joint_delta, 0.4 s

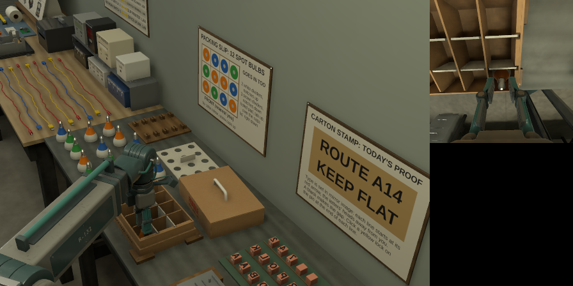R joints 5 91 14 9 0 -92 35, 530 -47 901, 0 0 -100, -64 -77 0, 29. Torso joints 627. Base. Camera -489 -583 1868, 81 26 -52, 32 -95 2

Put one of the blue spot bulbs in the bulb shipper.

R496534502502500466504500 B500500500
